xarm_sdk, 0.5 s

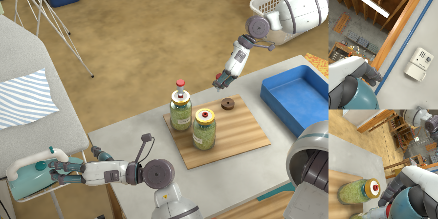R 598 -205 275, 48 14 -87, -30 95 -1, 24, tips 21 35 153, 30 79 155, 5 80 154. L 628 502 474, 95 0 -31, -10 -95 -31, 119, tips 21 14 152, 30 -130 154, 6 -130 154. Base. Camera -82 897 1481, 46 -51 -73, -77 -64 -4
right.set_servo_cartesian([598.5, -204.7, 275.5, -179.4, 30.0, -162.1])
right.set_gripper_position(174)
right.move_thumb(20.9, 34.7, 153.4)
right.move_index(30.0, 79.1, 154.8)
right.move_middle(5.5, 79.7, 153.9)
left.set_servo_cartesian([627.6, 501.8, 473.6, -135.8, -64.0, -47.2])
left.set_gripper_position(850)
left.move_thumb(21.4, 13.5, 151.9)
left.move_index(29.9, -129.6, 153.6)
left.move_middle(5.8, -130.1, 154.5)
base.move(0.0, 0.0, 0.0)

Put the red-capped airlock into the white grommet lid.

right.set_servo_cartesian([579.6, -96.8, 270.7, -179.7, 30.1, -162.1])
right.set_gripper_position(69)
right.move_thumb(22.5, 48.7, 150.2)
right.move_index(29.4, 70.2, 152.2)
right.move_middle(5.8, 76.1, 152.5)
left.set_servo_cartesian([627.4, 502.1, 473.8, -135.8, -64.0, -47.2])
